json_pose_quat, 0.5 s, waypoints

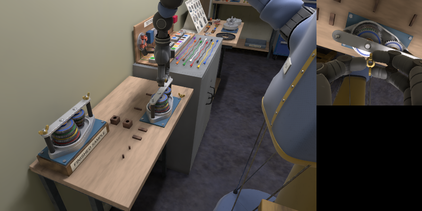R 610 -114 171, 0 0 -100, 6 -100 0, 6, tips 0 -16 158, 15 13 160, -15 13 160. Base. Camera 468 725 656, 15 -80 -58, -98 -19 0
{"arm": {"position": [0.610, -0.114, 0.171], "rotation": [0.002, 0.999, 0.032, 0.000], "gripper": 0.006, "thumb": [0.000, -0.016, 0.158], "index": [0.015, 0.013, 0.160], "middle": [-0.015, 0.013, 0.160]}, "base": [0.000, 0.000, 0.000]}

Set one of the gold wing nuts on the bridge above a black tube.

{"arm": {"position": [0.637, -0.035, 0.148], "rotation": [-0.003, 0.988, 0.152, 0.004], "gripper": 0.000, "thumb": [0.000, -0.012, 0.156], "index": [0.015, 0.009, 0.158], "middle": [-0.015, 0.009, 0.158]}, "base": [0.000, 0.000, -0.001]}
